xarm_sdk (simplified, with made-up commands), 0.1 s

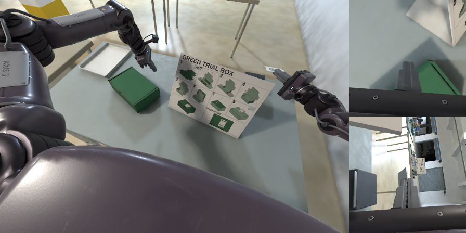R 696 -264 1044, 83 54 -14, 17 0 99, 0. L 626 308 965, 21 -31 -93, -94 -34 -9, 0. Base. Camera 121 21 1444, 47 16 -87, 32 -95 0
right.set_servo_cartesian([695.6, -264.4, 1043.6, 98.2, -5.3, 122.5])
right.set_gripper_position(2)
left.set_servo_cartesian([625.8, 308.3, 965.2, -174.2, -21.3, -72.1])
left.set_gripper_position(0)
base.move(0.0, 0.0, 0.0)

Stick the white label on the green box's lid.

right.set_servo_cartesian([692.5, -269.4, 1110.1, 98.3, -5.3, 122.5])
left.set_servo_cartesian([625.3, 308.4, 965.5, -174.2, -21.3, -72.1])
